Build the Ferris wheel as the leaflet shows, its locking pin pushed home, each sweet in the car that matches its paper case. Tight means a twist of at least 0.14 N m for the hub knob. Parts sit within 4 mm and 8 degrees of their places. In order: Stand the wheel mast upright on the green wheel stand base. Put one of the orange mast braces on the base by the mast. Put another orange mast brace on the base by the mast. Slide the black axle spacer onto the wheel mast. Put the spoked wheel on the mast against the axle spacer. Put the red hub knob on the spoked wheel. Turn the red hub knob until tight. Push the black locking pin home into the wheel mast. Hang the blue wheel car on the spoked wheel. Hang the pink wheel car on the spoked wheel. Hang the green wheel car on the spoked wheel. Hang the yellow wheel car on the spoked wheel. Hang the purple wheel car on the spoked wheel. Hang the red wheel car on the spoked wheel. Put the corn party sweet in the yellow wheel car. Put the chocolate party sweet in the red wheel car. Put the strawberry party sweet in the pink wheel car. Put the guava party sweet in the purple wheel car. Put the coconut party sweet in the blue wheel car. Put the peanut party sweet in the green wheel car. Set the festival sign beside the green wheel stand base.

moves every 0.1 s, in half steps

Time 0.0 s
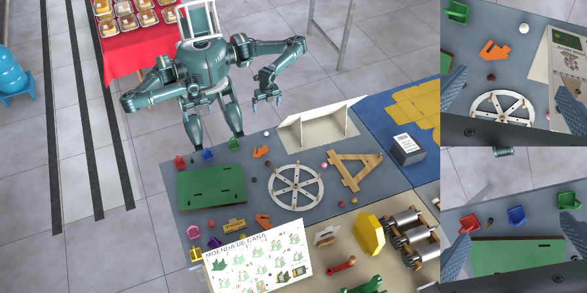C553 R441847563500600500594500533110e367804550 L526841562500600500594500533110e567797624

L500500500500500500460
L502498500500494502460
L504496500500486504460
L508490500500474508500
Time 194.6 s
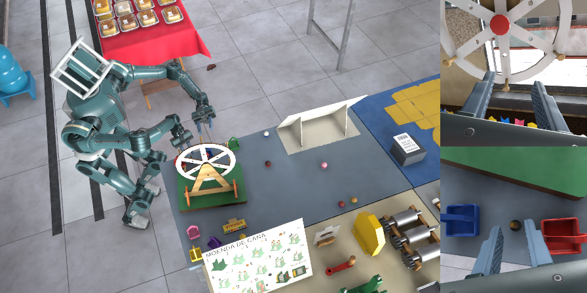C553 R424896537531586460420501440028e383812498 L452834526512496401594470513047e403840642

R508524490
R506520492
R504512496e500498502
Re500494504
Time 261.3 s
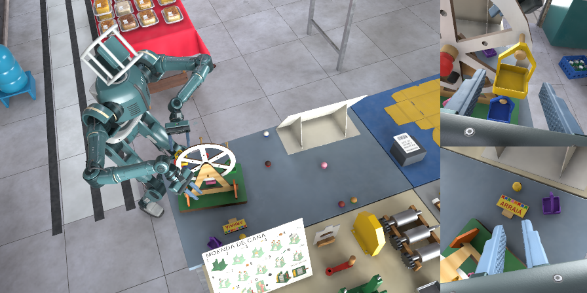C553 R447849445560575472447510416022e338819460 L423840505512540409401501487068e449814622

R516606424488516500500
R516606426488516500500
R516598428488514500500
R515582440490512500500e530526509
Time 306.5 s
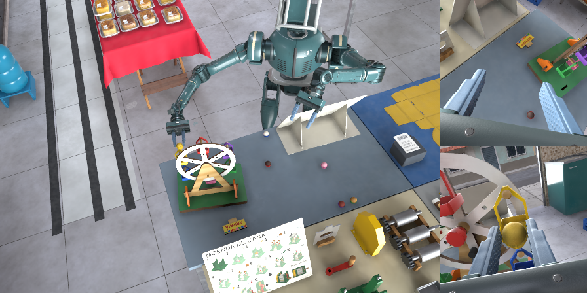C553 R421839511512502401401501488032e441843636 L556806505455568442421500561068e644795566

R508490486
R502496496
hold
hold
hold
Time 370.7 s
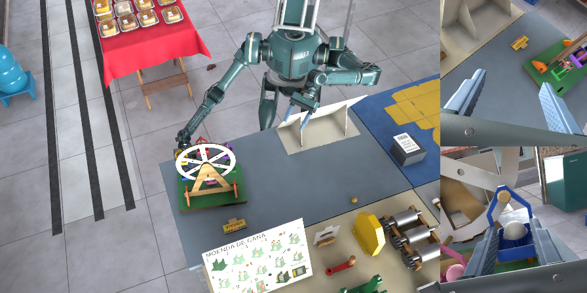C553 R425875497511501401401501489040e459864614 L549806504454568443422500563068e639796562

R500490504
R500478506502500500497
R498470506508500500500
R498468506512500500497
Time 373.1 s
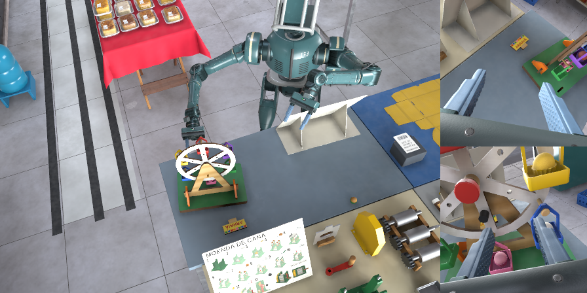C553 R436858512507521402400501493050e437846642 L549806504454568443422500563068e639796562

R559460527508502498500
R571448532512504500500
R583432540514506502500
R587428542514508502500
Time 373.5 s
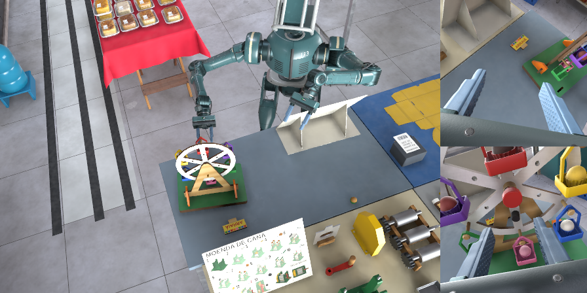C553 R452845521504529404400501496050e435843646 L549806504454568443422500563068e639795562

R589428544514508500500
R589430542512508500500
R583434540512506500500
R573444536512506500500
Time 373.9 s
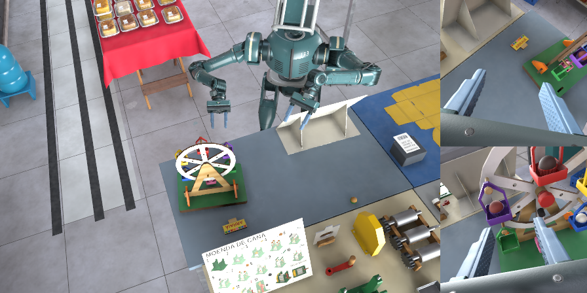C553 R470831530499538407400501501050e436841642 L549806504454568443422500563068e639795562

R557456529510504500500
R538472519508502500500
R524482511504502500500
R512492504
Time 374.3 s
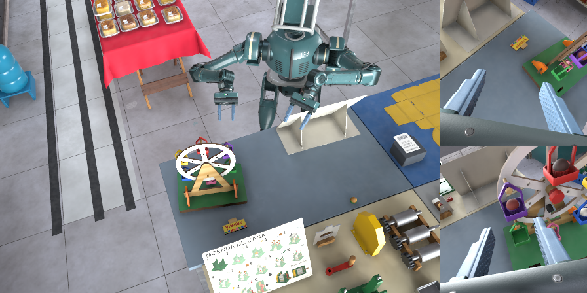C553 R477825533497542409400500504050e437840635 L549806504454568443422500563068e639795562

R504498500
hold
hold
B500500501
B501499508
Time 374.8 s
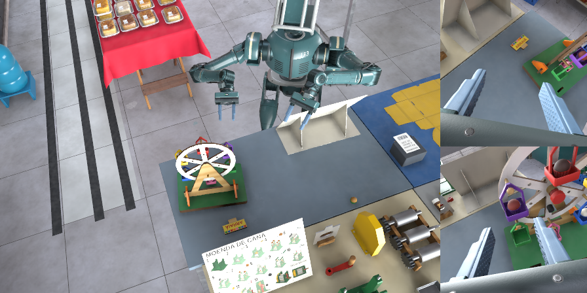C553 R478825533497542409400500503050e437840634 L549806504454568443422500563068e639795562

B502498519
B503497531
B503495542
B504494552
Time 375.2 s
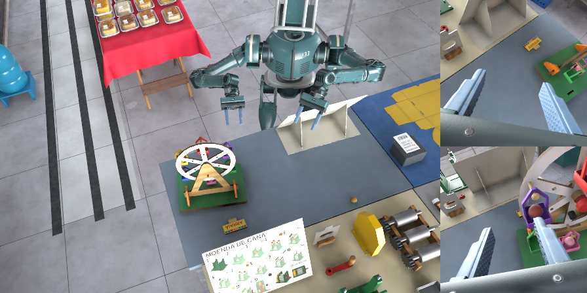C553 R489825524506542409400500493050e438840623 L563806501460568438416500555068e645795568

B505493561
B506493569
B507492574
B508492580
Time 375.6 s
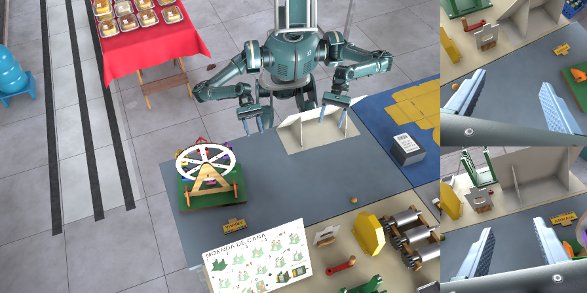C553 R514825509524542413404500473050e444840597 L591806502473568432407500537068e657795582

B508492582
B507492582
B507491581
B507492577
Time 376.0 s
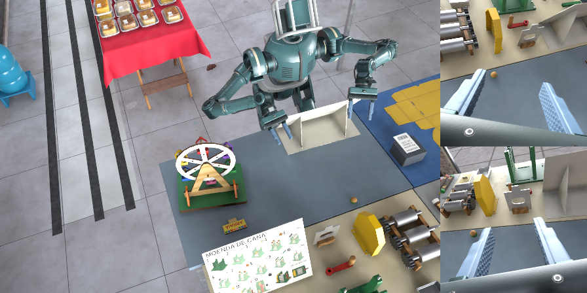C553 R546825498544542421413500452050e458840567 L623806509490568427401500514068e668796603

B506492572
B505493564
B505494557
B505495548
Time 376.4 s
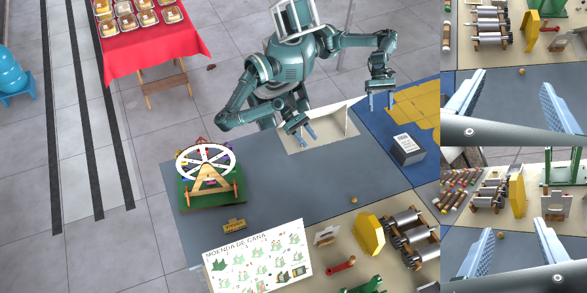C553 R572825494558542430423500437050e474840545 L645806519503568426400500496068e674796621

B503496537
B502497525
B501499513
hold
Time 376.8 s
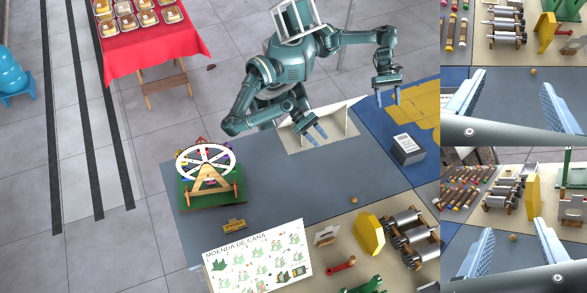C553 R581825494562542434427500432050e482840537 L653806524508568427401500489068e675795629

hold
hold
hold
hold
R506512496500498500500
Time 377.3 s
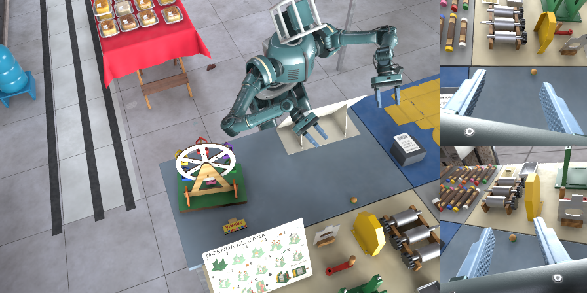C553 R581825494562542434427500432050e482840537 L653806524508568427401500490068e675795629

R512528492500496500500
R524552485500492502500
R532570479500488502500
R541590471502486500500
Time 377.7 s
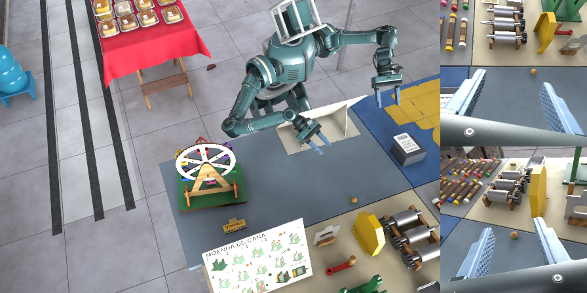C553 R587837491566543438431500427050e482844538 L653806524508568427401500490068e675795629

R545604467502484500500
R549612465500482502500
R549612467500482502500
R549612467502482502500
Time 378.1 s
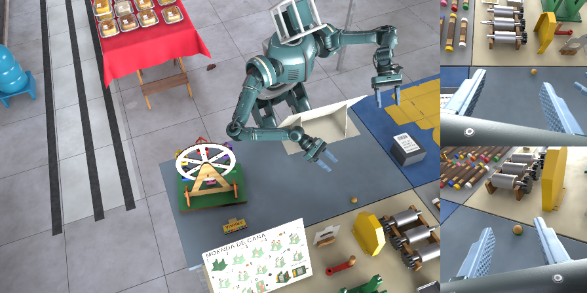C553 R597860483573544447441500419050e487853539 L653806524508568427401500490068e675795629

R549614465502482502500e540528497
R549612465500482502500e546522493
R547608467500484500500e552518491
R541594471500486500500e552514491
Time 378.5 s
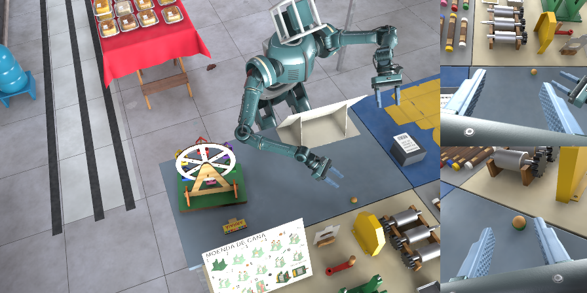C553 R607883477578545457451500413050e497858538 L653806524508568427401500490068e675796629

R533578475502488500500e550508491
R524552481500492502500
R516534488500496500500
R508516494500498500500
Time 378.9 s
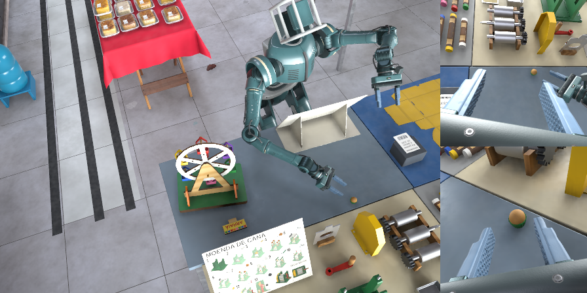C553 R612893473580545461456500410050e505860537 L653806524508568427401500490068e675795629

hold
hold
hold
R510510494500498500497
R522520488500496500496
